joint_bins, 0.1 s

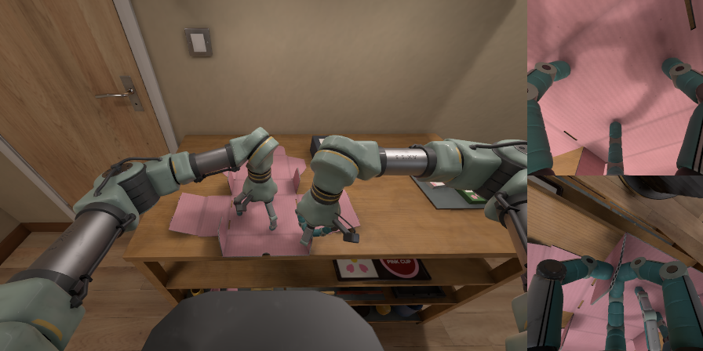R joints 89 37 -91 124 -123 102 146, 393 -119 61, -1 7 -100, 1 100 7, 0, tips 0 -10 132, 6 4 132, -5 4 132. L joints 77 12 -80 88 -143 118 124, 502 3 17, 0 -1 -100, 1 100 -1, 110, tips 0 65 146, 52 -33 146, -55 -31 147. Torso joints 293. Base. Head -1 42. Camera 106 -1 525, 74 -1 -67, -1 -100 0

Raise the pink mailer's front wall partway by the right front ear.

128 126 127 119 129 127 121 0 128 128 128 128 128 128 128 128 128 128 128 128 128 128 128 128 209 128 128 128 128 128 128 128 128 128 128 128 128 128 128 128
